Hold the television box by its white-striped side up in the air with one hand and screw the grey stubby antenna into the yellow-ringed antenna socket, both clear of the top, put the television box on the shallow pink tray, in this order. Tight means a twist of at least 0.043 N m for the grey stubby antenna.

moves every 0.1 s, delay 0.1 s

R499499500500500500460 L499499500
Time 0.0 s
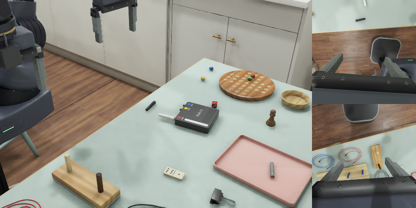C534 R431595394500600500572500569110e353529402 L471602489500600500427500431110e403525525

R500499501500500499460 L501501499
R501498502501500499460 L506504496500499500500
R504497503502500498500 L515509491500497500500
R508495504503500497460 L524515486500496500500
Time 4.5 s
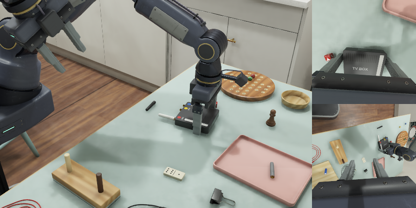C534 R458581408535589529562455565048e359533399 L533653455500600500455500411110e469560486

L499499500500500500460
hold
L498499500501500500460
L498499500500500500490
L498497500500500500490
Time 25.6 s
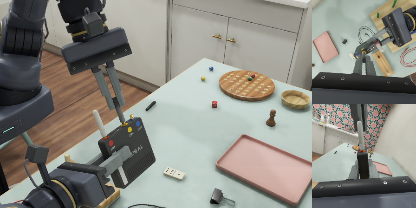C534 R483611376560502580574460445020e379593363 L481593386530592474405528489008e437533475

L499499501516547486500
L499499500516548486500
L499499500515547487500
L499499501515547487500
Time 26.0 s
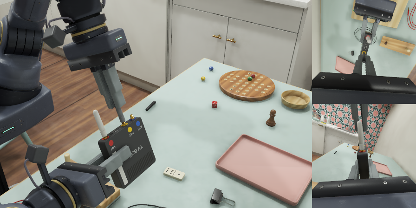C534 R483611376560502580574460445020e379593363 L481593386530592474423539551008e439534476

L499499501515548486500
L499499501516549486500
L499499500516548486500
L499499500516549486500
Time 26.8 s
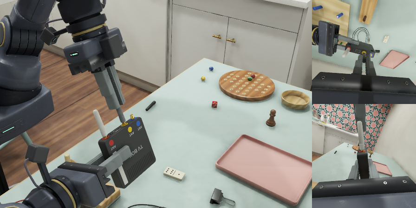C534 R484611376560502580574460445020e379593363 L481593386530592474553506584008e445537478

L498499500514544488500
L499499500509528492500
R499499501 L499499501
hold
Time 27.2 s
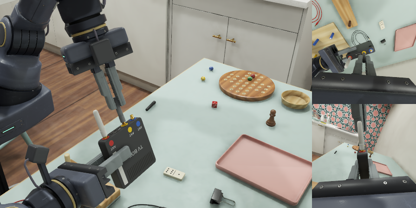C534 R483611376560502580574460445020e379593363 L481593386531592474587484547008e447538478

hold
L499499500500500500511
hold
hold
hold
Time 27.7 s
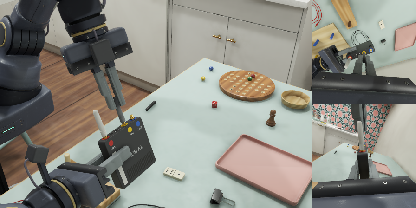C534 R483611376560502580574460445020e379593363 L481593386530592475587484547008e447539478

hold
hold
L499499501499497501500
L499499501493480506500
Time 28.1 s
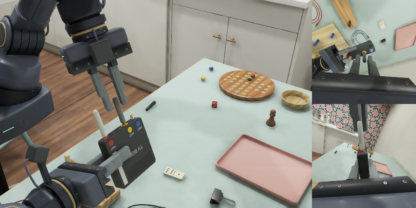C534 R483611376560502580574460445020e379593363 L481593386530592474587484547019e447538478

L499499501487461511500
L499499501484452513500
L499499501483449514500
L499499501483450514500e497499497
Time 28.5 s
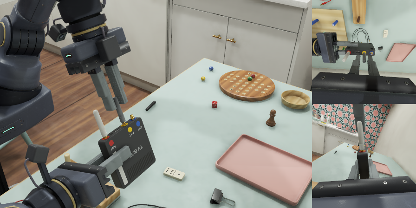C534 R483611376560502580574460445020e379593363 L481593386530592474557504582019e445537477

L499499501483450514500
L499500501483449514500
L499499500483449515500
L499499500484450515500
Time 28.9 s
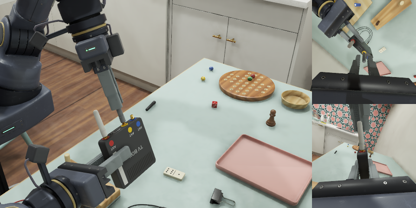C534 R483611376560502580574460445020e379593363 L481593386531592474476534591019e442535477

L499499501484449515500
L498499501483449514500
L499499501483450514500
L499499501483450514500
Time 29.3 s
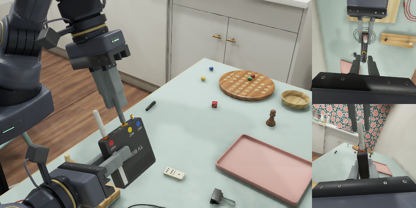C534 R483611376560502580574460445020e379593363 L481593386530592474422539548019e440534476

L499499501484449514500
L499499501484450514500
L499500500483450514500
L499500501483449515500
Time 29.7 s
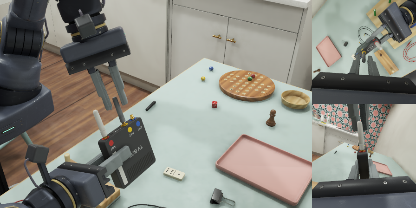C534 R483611376560502580574460445020e379593363 L481593386531592474409520464019e435533474

L499499501483450515500
L499499501484450514500
L499499501484450514500
L499499500483451514500
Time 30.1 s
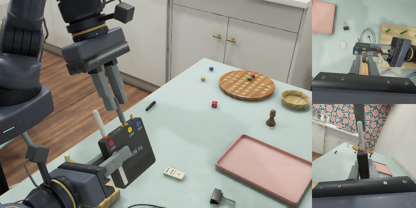C534 R483611376560502580574460445020e379593363 L481593386530592474449493414019e433532473

L499499500483450514500
L499499501483449514500
L499499501484450514500
L499499501483450514500
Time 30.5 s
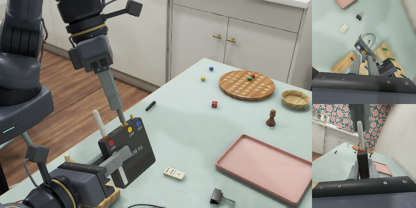C534 R483611376560502580574460445020e379593363 L481593386530592474530465411019e428530471

L499499501483449514500
L499499501483449515500
L499499501483449515500
L499499501483450514500e494500494
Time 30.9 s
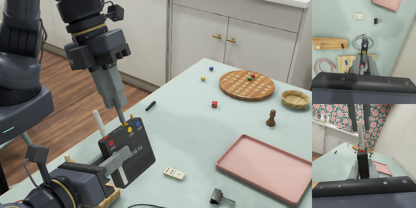C534 R483611376560502580574460445020e379593363 L481593386530592474586462466019e424530469

L499500501484453513500
L499500501490470508500
hold
hold
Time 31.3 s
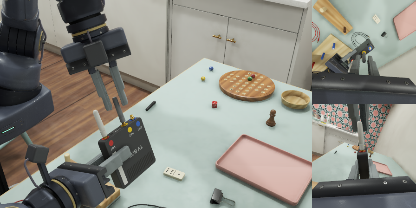C534 R483611376560502580574460445020e379593363 L481593386530592474594475522019e422530468

hold
L500499501500500500481
hold
L499499501
hold
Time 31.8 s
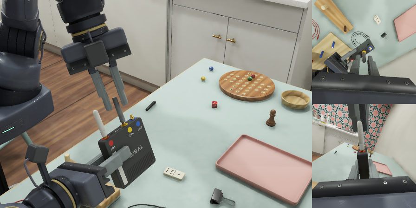C534 R483611376560502580574460445020e379593363 L481593386530592474594475523019e422530468

hold
hold
L499499501501502499500
L499499501503510497500
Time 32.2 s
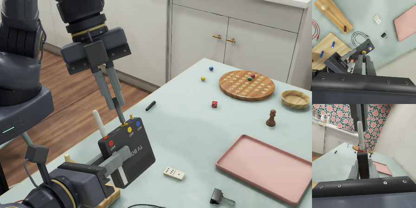C534 R483611376560502580574460445020e379593363 L481593386530592474594475522008e422530468

L499499501507520494500
L499499501512535490500
L499499501515546487500
L499500501517552486500
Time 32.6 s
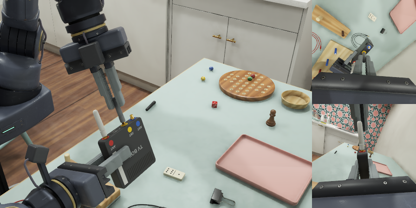C534 R483611376560502580574460445020e379593363 L481593386531592474592465483008e425530469

L499499501517552485500
L499499501517551485500
L499499501517553485500
L500499501518553485500
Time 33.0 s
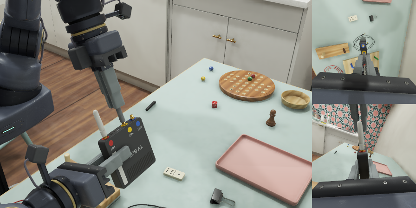C534 R483611376560502580574460445020e379593363 L481593386531592474553461425008e428530471

L499499501517552485500
L499499500517552485500
L499499501517553485500
L499499500517552485500
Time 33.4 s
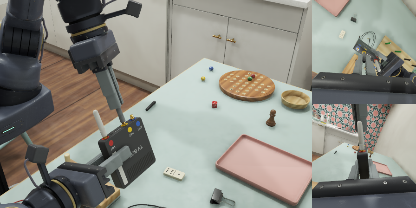C534 R483611376560502580574460445020e379593363 L481593386530592474467485407008e433532473

L499499501517553485500
L499499500517553485500
L499499501516550485500
L499499500512538489500
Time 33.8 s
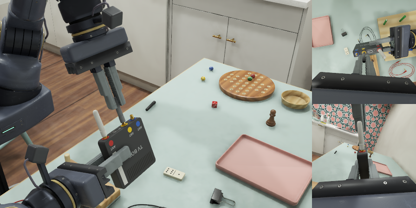C534 R483611376560502580574460445020e379593363 L481593386530592474416513448008e435532474

L499499500508525493500
L499499500506519495500
L499499501505517495500
L499499501505517495500
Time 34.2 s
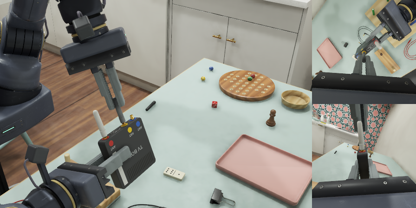C534 R483611376560502580574460445020e379593363 L481593386530592475405529491008e437533475

L499499501506520494500
L499499500510532491500
L499499500514544488500
L499499500516550486500
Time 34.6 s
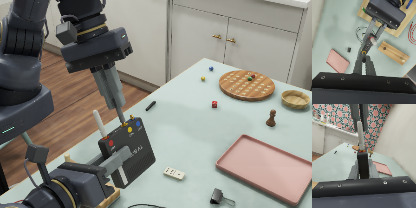C534 R483611376560502580574460445020e379593363 L481593386530592475414538535008e439534476

L499499501517553485500
L498499501517553485500
L498499501517553485500
L498499500517553485500
